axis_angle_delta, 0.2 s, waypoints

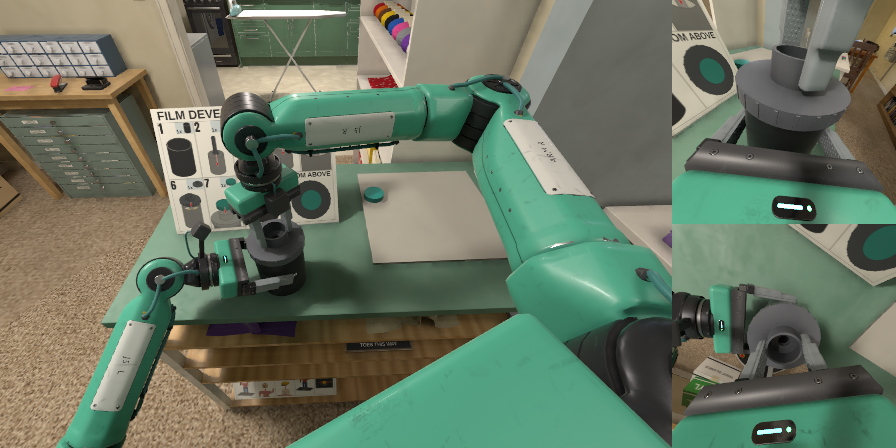R 497 -83 988, 0 0 -100, 33 -94 0, 49. L 497 -81 905, -4 -97 -25, -100 4 -1, 98. Camera 128 -36 1367, 64 -30 -71, -43 -90 0

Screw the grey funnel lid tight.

right position: 0.0 0.0 0.0; rotation: 0.00 0.02 -1.00 3.3; gripper: 3.6
left position: 0.0 0.0 -0.1; rotation: 0.86 -0.50 -0.13 0.3; gripper: 8.6
